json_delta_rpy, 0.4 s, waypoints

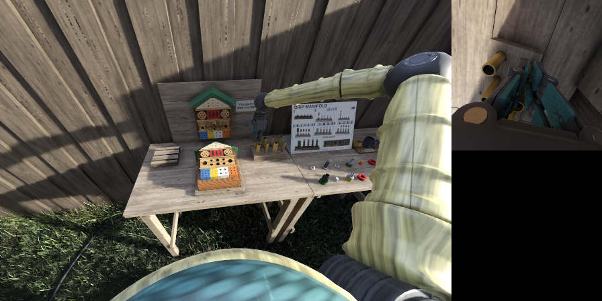R 781 -395 112, 1 0 -100, 99 -15 1, 7. Base. Camera 131 -23 669, 72 -20 -67, -27 -96 0

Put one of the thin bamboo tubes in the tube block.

{"arm": {"position": {"x": -3.2, "y": 12.3, "z": 93.8}, "rotation": {"roll": 0.0, "pitch": -0.1, "yaw": 0.0}, "grip": 0.00}, "base": {"forward": 0.1, "left": 0.0, "turn_left": 0.0}}
